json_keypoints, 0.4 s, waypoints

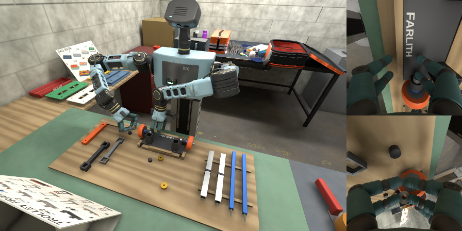R 335 -182 63, -6 60 -79, -91 29 30, 2, tips 19 -9 107, 19 8 106, -19 13 110, -19 -14 109. L 294 -56 58, 8 -7 -99, 100 0 8, 44, tips 19 30 131, 19 -30 131, -19 -30 131, -19 30 131. Base. Camera 927 222 652, -78 -24 -58, -31 95 3
{"right": {"points": [343.0, -254.3, 158.6, 345.1, -185.0, 60.1, 325.4, -178.7, 66.5], "thumb": [18.6, -9.4, 107.1], "index": [18.6, 8.4, 105.8], "middle": [-18.6, 13.3, 109.8], "ring": [-18.6, -14.4, 109.3]}, "left": {"points": [284.3, -47.1, 177.4, 325.5, -56.1, 60.7, 262.1, -55.9, 55.6], "thumb": [18.6, 30.0, 131.1], "index": [18.6, -29.8, 131.3], "middle": [-18.6, -30.1, 131.4], "ring": [-18.6, 30.0, 131.5]}, "base": [0.0, 0.0, 0.000]}

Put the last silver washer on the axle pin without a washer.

{"right": {"points": [322.1, -249.5, 134.4, 332.5, -180.1, 36.5, 312.5, -180.0, 36.4], "thumb": [18.6, 3.6, 95.8], "index": [18.6, -9.0, 88.8], "middle": [-18.6, -9.3, 86.8], "ring": [-18.6, 8.2, 87.3]}, "left": {"points": [284.4, -47.2, 177.3, 325.9, -56.1, 60.6, 262.3, -55.9, 55.4], "thumb": [18.6, 29.7, 131.3], "index": [18.6, -29.8, 131.6], "middle": [-18.6, -30.2, 131.5], "ring": [-18.6, 29.9, 130.5]}}
